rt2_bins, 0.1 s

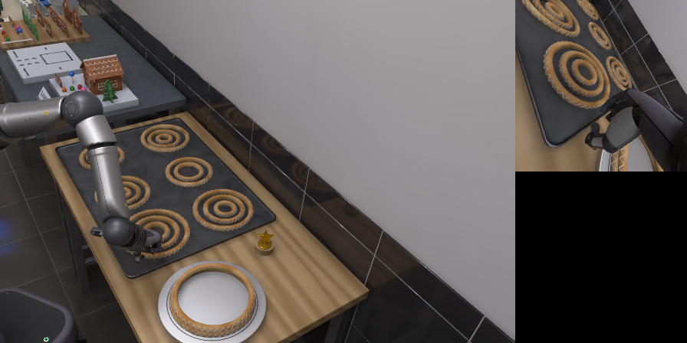R 98 -585 57, 0 -1 -100, 98 -19 0, 13, tips 14 21 90, 14 58 91, 5 37 62, -8 34 55. Base. Camera -652 -1095 1022, 77 23 -60, 35 -93 9

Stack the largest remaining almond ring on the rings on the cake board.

0 131 134 124 128 128 141 212 128 128 128 128 128 128 128 128 128 128 128 128 128 128 128
